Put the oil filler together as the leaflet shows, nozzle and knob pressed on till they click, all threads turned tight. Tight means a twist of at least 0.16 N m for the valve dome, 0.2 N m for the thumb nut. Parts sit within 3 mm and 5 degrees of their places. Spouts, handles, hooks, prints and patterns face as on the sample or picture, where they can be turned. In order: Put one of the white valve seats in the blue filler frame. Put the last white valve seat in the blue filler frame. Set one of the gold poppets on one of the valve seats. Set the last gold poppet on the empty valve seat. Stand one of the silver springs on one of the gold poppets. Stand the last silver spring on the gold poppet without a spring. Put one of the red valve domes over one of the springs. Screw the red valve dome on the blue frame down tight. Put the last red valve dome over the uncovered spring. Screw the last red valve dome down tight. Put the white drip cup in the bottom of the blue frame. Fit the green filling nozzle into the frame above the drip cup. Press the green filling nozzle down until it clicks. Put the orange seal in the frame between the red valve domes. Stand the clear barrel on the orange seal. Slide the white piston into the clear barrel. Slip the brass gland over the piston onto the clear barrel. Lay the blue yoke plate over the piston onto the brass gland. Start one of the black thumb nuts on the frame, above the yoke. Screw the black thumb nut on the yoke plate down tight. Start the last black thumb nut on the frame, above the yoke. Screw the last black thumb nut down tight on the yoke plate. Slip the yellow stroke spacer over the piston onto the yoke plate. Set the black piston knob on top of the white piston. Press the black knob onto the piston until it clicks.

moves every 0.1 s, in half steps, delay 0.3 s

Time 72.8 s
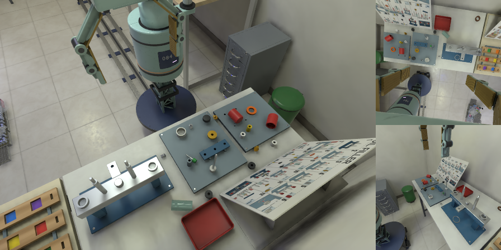C556 R472589353500600500414500450176e465463463

hold
B495500500
B482500500
B468500500
B459500499
B459500499
B468500500
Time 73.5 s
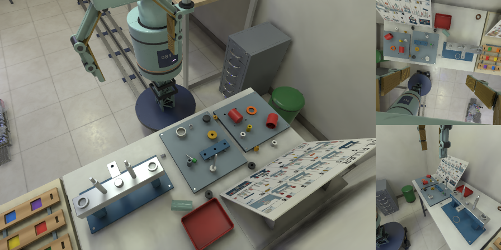C556 R468589358500600501414500450176e462463468

B485500500
hold
hold
hold
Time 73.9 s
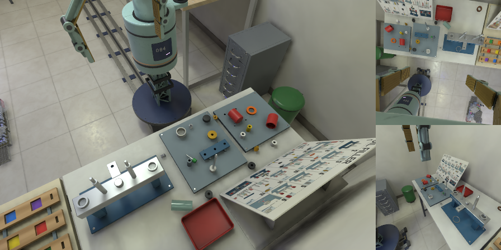C556 R461589371500600499414500450176e455463480

hold
hold
hold
R508500499500500500460
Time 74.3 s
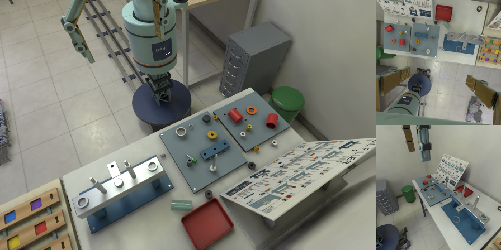C556 R462589370500600500414500450176e455463480

R516502498500500500460
R531506498500502500460
R545514498500504500460
R561524496500504500460
R574536494500506500460
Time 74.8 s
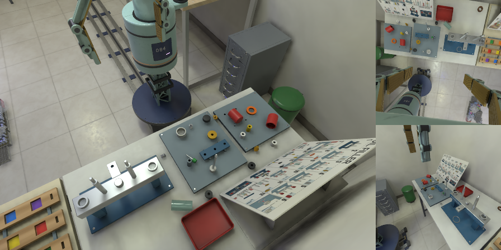C556 R465590370500600500413500450151e456463480

R581548495500508498460
R583556495500510498460
R584558493498512498460
R584560493498514498460
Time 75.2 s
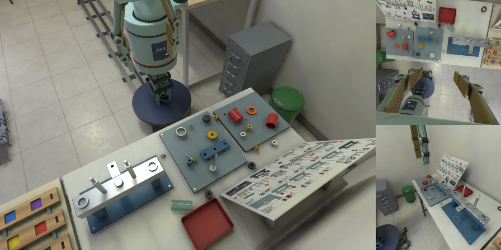C556 R478596369499600500411499454100e461465477

R583562495498514498500
R582564493499514496500
R581564495499514496500
R579566495499516496500
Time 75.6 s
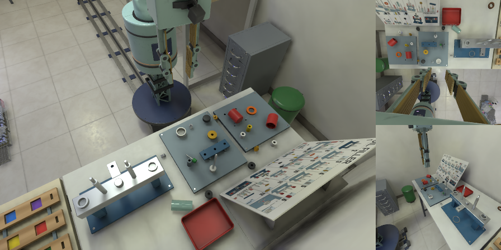C556 R497609368498600500407499463042e470469469

R579568495498516498500
R575568494498516498500
R578570493499516496500
R575570494499514496500
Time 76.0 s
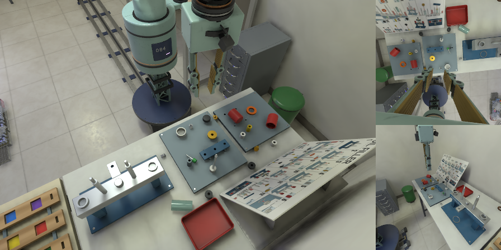C556 R517625366498600501403499475038e483477458

R575572494499514496500
R573574496498514498500
R570576494498514498500
R570576494497512495500
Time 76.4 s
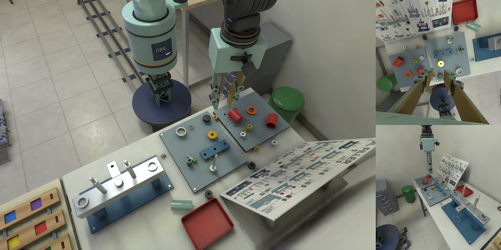C556 R534641365499600501401499487038e494486450

R561574494497510495500
R553570497499508496500
R541564498498506498500
R529556496
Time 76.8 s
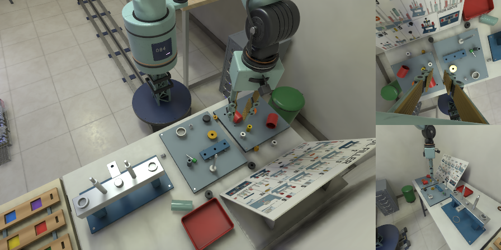C556 R549658364499600501400499496038e506496442

R516546498499502496500
R504538499499502496500
R500526500
R500514500
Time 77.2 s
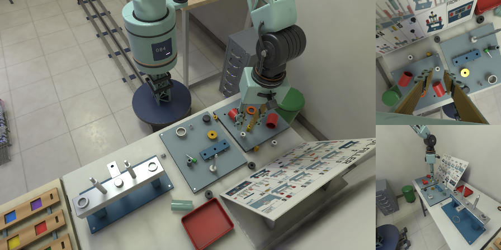C556 R556670364499600501400499499038e513504436

R500506498
R500502500
hold
hold
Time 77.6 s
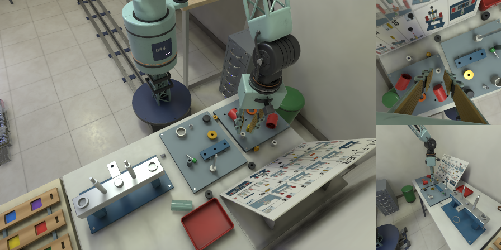C556 R556674364500600500400500500038e513506435

hold
R500508498
R500516498
R500526498
R500528500
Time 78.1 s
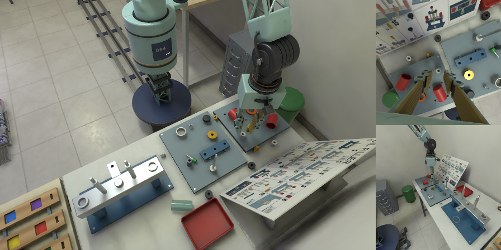C556 R556675364500600500400500500038e514506435

R500524500
R500514500
R500506500
hold
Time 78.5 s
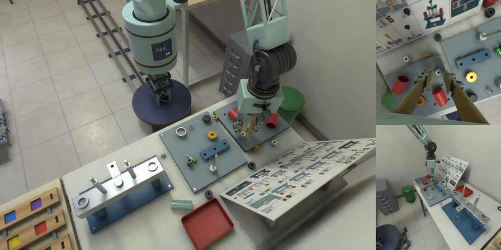C556 R556680363500600500400500500038e515509433

hold
hold
R500500500500500500473
hold
hold
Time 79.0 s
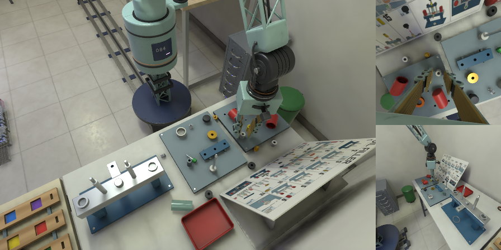C556 R556681363500600500400500500038e515510432

hold
hold
hold
hold
hold
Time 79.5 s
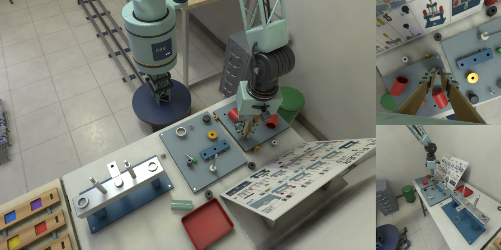C556 R556681363500600500400500500019e515510432

R500498500
R500492500
R498478502
R494464503
R481450503
R467438502
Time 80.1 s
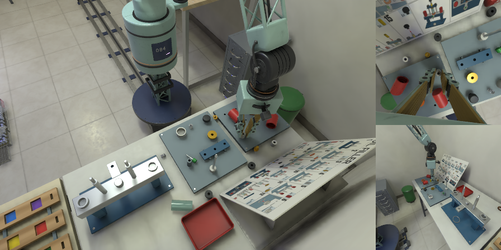C556 R556679364500600500400500500019e514508433

R450430495
R433428487
R422430479502500502500
R419434475
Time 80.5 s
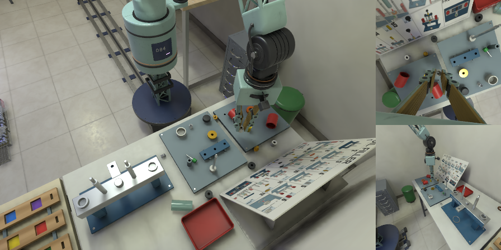C556 R551668364501600499400501500019e510502437

R415438470
R414442468
R414446464
R414448462
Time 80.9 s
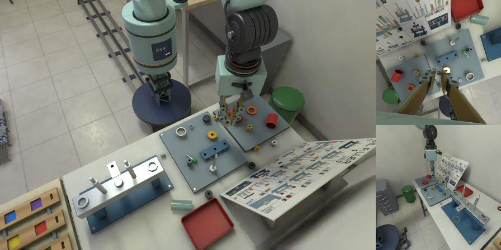C556 R531651358501600500400501500019e494491442

R413450460
R411452457
R411454455
R411456455
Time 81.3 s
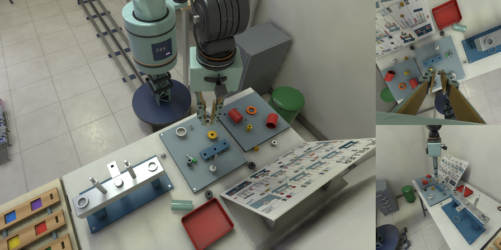C556 R512639350501600500400501500019e482487443

R411460455
R412462451
R412464449
R412466447
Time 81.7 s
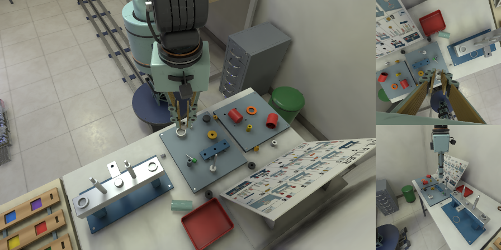C556 R492629341501600500400501500019e471486441

R412470447
R411474445
R411478443
R413480441
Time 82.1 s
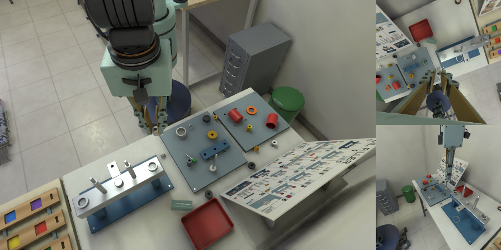C556 R473621329501600501400501500019e462489436

R414486439
R412492437
R414502434
R417512432
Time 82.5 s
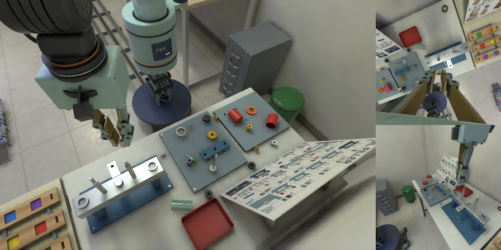C556 R453616317501600501400501500019e452496428

R425526433
R434540436
R451554445
R466568455
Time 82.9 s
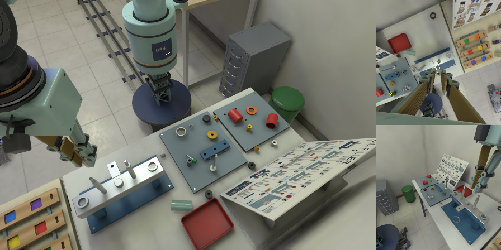C556 R437617304501600501400501500019e445505419

R480574467
R493572477
R502562488
R505550495
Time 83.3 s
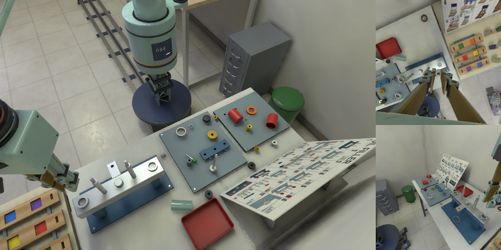C556 R426632292501600501400501500019e438522406

R504536499
R502524500
R502514500
hold
